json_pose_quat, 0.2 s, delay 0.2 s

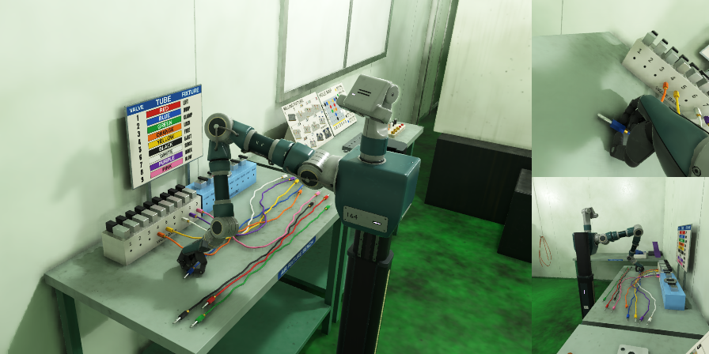R 262 -510 -2, 10 -1 -100, 13 -99 2, 8, tips 17 30 106, 18 63 108, 7 44 74, -10 40 66, -21 39 60. Base. Camera 1305 349 979, -79 -44 -42, -50 86 4
{"arm": {"position": [0.262, -0.510, -0.002], "rotation": [0.006, 0.997, 0.065, 0.049], "gripper": 0.008, "thumb": [0.017, 0.030, 0.106], "index": [0.018, 0.063, 0.108], "middle": [0.007, 0.044, 0.074], "ring": [-0.010, 0.040, 0.066], "little": [-0.021, 0.039, 0.060]}, "base": [0.000, 0.000, 0.000]}

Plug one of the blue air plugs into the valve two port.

{"arm": {"position": [0.262, -0.510, -0.001], "gripper": 0.003, "thumb": [0.018, 0.032, 0.106], "index": [0.019, 0.057, 0.108]}}
